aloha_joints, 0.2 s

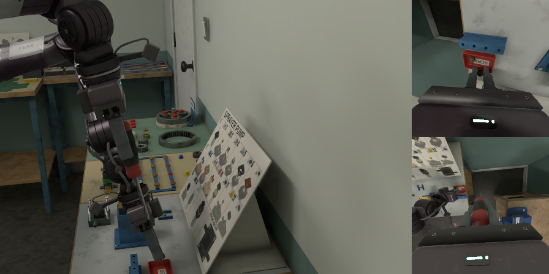R joints 155 45 -132 105 -82 33 -45, 483 -272 366, 21 0 -98, 7 -100 1, 29. L joints 107 -6 -129 85 -37 1 7, 520 -111 55, 30 -24 -93, -1 97 -25, 14. Torso joints 731. Base. Camera 539 -1042 646, 10 94 -33, 99 -11 -3
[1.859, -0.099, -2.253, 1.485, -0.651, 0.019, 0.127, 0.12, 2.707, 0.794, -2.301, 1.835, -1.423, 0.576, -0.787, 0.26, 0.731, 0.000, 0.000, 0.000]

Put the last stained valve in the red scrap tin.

[1.789, -0.089, -2.226, 1.448, -0.682, -0.020, 0.084, 0.09, 2.708, 0.791, -2.300, 1.831, -1.425, 0.578, -0.790, 0.00, 0.729, 0.000, 0.000, 0.000]
